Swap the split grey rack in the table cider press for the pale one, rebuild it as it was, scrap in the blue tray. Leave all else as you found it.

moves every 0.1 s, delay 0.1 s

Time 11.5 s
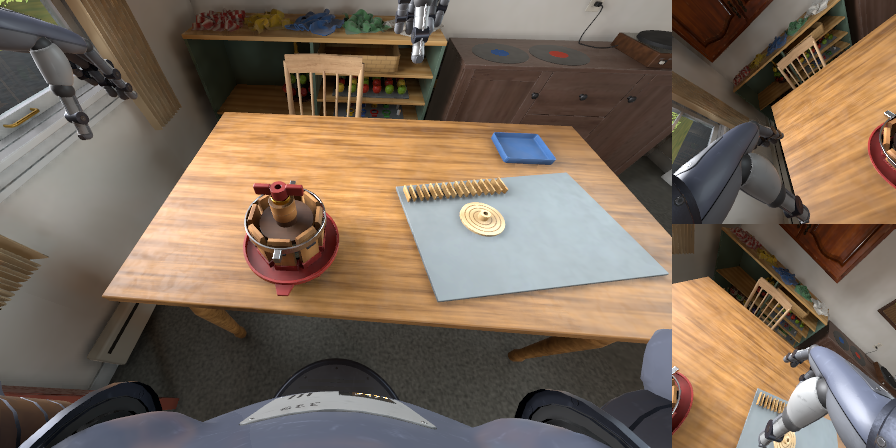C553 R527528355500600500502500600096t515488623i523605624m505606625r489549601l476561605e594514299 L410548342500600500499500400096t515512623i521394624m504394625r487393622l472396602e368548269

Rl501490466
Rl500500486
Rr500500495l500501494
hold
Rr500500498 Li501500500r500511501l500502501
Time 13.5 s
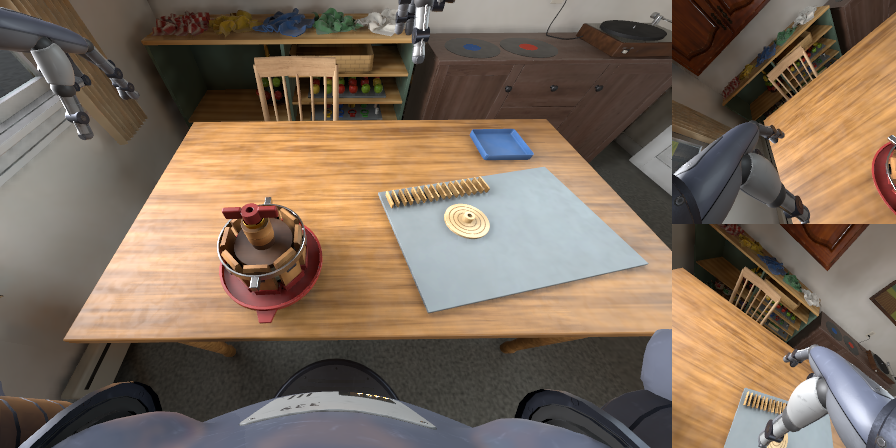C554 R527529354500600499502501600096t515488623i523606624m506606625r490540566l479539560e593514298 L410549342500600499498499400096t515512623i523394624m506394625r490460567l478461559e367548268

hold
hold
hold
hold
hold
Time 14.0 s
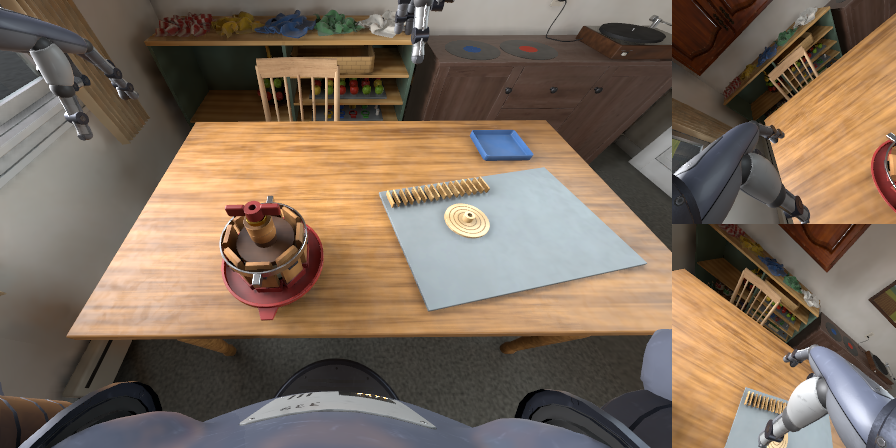C553 R527529354500600500502500600096t515488623i523606624m506606625r490540566l479539560e593514299 L410549342500600500498500400096t515512623i523394624m506394625r490460566l478461559e367548268

hold
hold
hold
R498501499499500502500
R494502497498500504500
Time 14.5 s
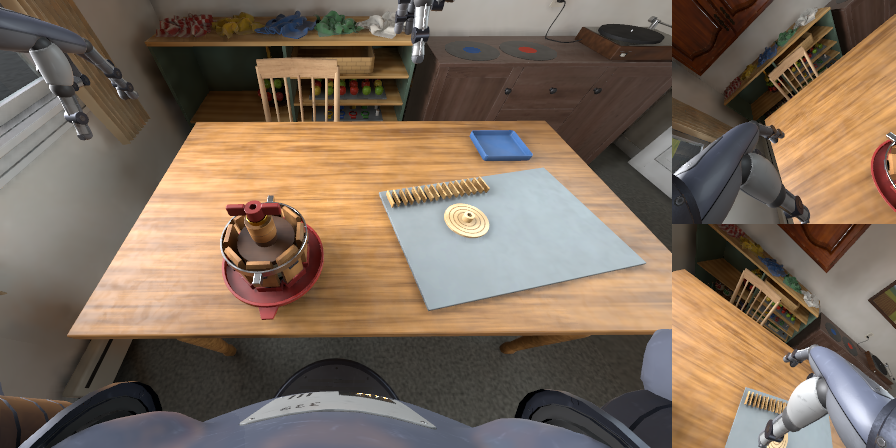C553 R527529354500600500502500600096t515488623i523606624m506606625r490540566l479539560e594514299 L410548342500600500499500400096t515512623i523394624m506394625r490460566l478461559e368548269

R491504496497500506500e502500499
R488506495496500509500e503499498
R485507493494500511500e503500498
R482507491493501514500e503501499
R478506488491502516500e504502499
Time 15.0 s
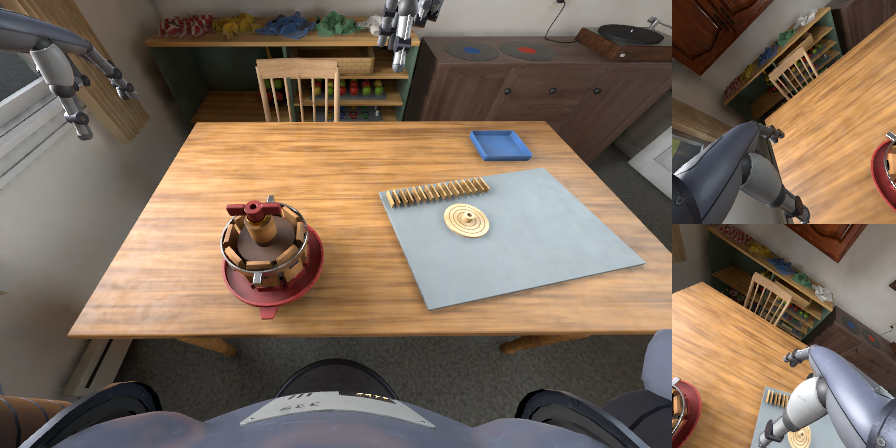C553 R519532351484598492501509600096t515488623i523606624m506606625r490540566l479539560e595514299 L410548342500600500499500400096t515512623i523394624m506394625r490460566l478461559e368548269

R476506486489502518500e504502499
R474505484486503520500e505503498
R473502482483505523500e505503498
R472498481481507524500e506503497
R472494480478509525500e507503497
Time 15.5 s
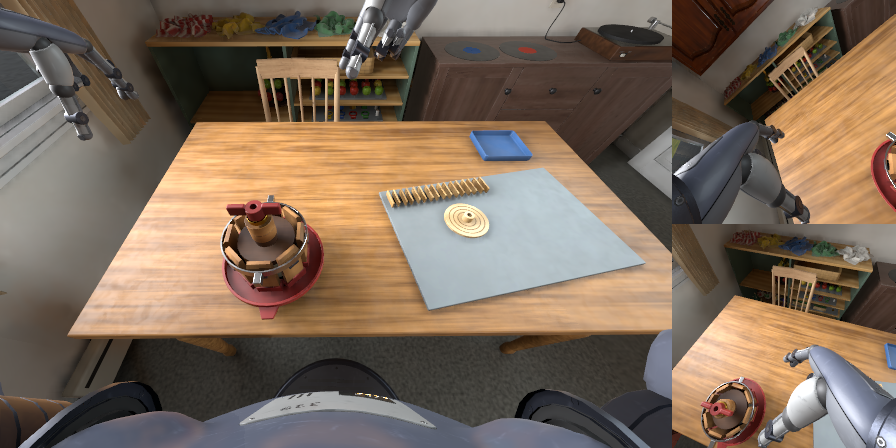C553 R504533342447580471500534594096t515488623i523606624m506606625r490540566l479539560e597515298 L410548342500600500499500400096t515512623i523394624m506394625r490460566l478461559e368548269

R473489480474510527500e506503498
R475485483471512528500e508504497
R477481487468514528500e507504497
R480476491464516528500e507504497
R485471497459518528500e508505497
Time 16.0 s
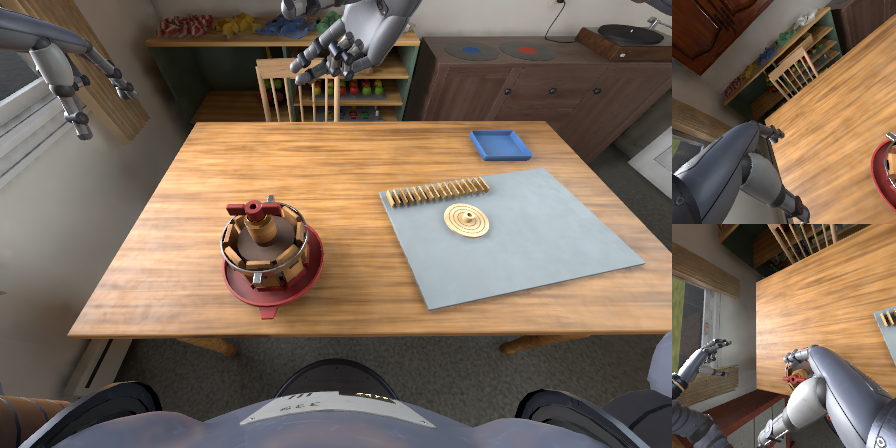C553 R488523332411522460490576564096t515488623i523606624m506606625r490540566l479539560e600517297 L410548342500600500499500400096t515512623i523394624m506394625r490460566l478461559e368548269

R492465505454520529500e510506496
R501461512451520530500e511507495
R509459518450520529500
R516461521449518528500
R521465523447515529500
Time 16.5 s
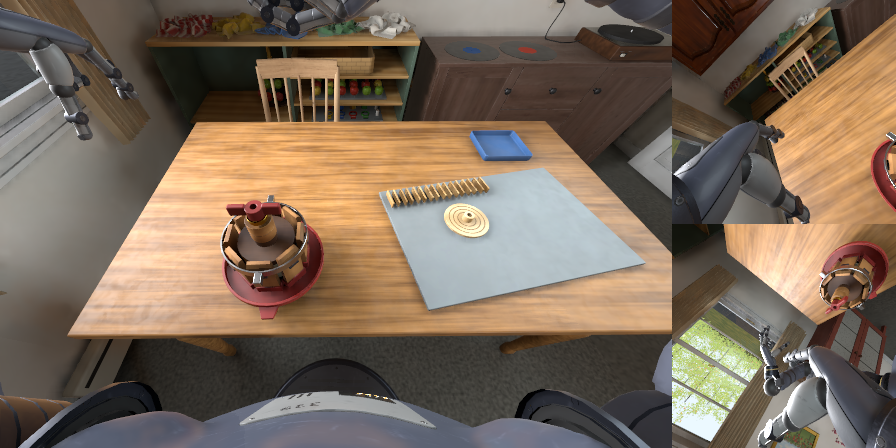C553 R487500340412453511452588493096t515488623i523606624m506606625r490540566l479539560e606519294 L410548342500600500499500400096t515512623i523394624m506394625r490460566l478461559e368548269

R525471525446513530500
R528476525446511531500
R530478524445509534500
R528480522445506537500
R521488519448505536500
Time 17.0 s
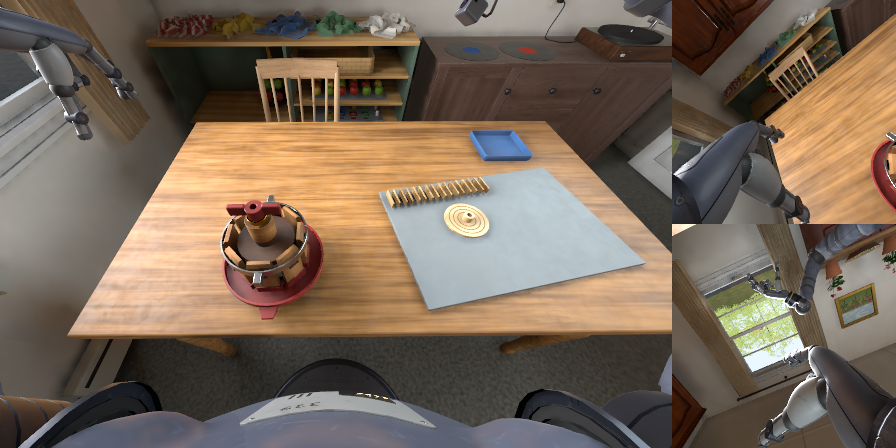C553 R504485356452461579413508451096t515488623i523606624m506606625r490540566l479539560e612522290 L410548342500600500499500400096t515512623i523394624m506394625r490460566l478461559e368548269

R511502518452505530500
R502515515456505524500e494508509
R497526510457505520500e493512512
R496534505457504516500e493510511
R495538498458504513500e493507509
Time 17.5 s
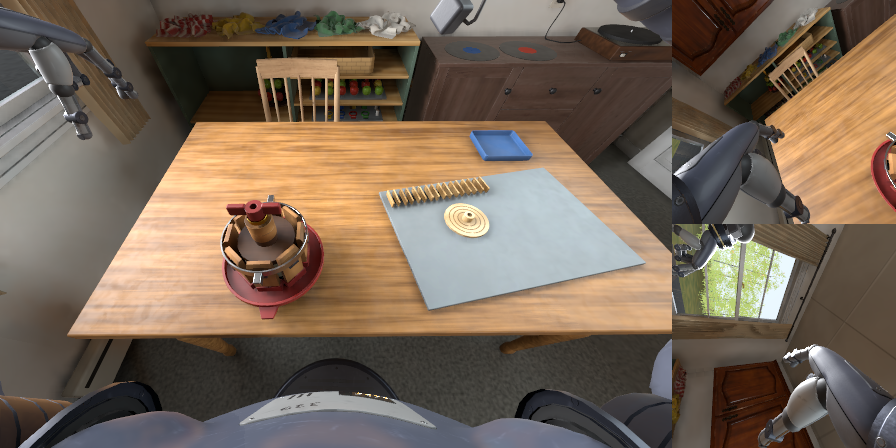C553 R508494365467523592425435489096t515488623i523606624m506606625r490540566l479539560e611527293 L410548342500600500499500400096t515512623i523394624m506394625r490460566l478461559e368548269

R493541490459503509500e493506508
R492542484461502506500e493507508
R492540479463501503500e493507508
R493538474465500501500e494506507
R495535469467499499500e495504505
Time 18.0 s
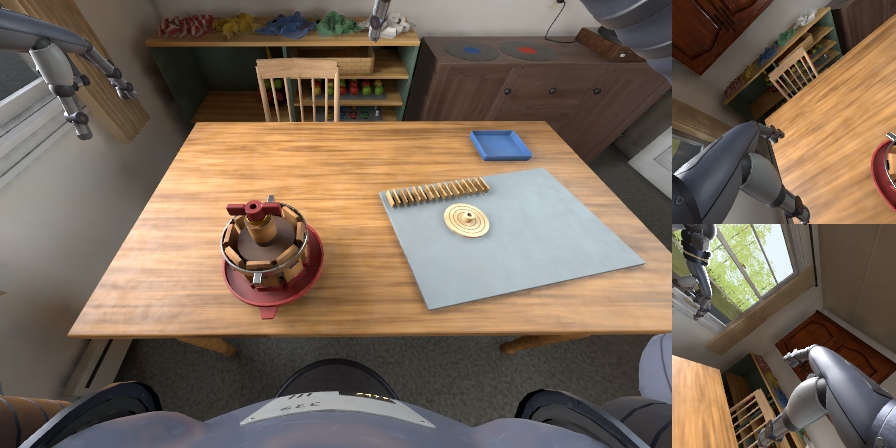C553 R504519355464576555435438543096t515488623i523606624m506606625r490540566l479539560e607531298 L410548342500600500499500400096t515512623i523394624m506394625r490460566l478461559e368548269

R497531467470499497500e495505505
R498527467473499496500e496506505
R499523468476498496500e495505505
R501519469479497495500e496504504
R502515472482497495500e496504504
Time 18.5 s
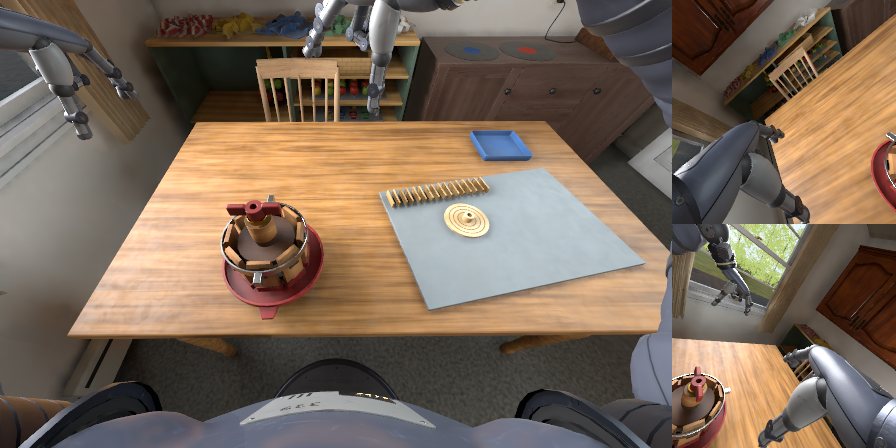C553 R503535336468594508431471566096t515488623i523606624m506606625r490540566l479539560e605534300 L410548342500600500499500400096t515512623i523394624m506394625r490460566l478461559e368548269

R503511476485498496500e497504503
R503508480488498496500e497504503
R503506484491498496500
R502504489494499497500
R501502493496499499500
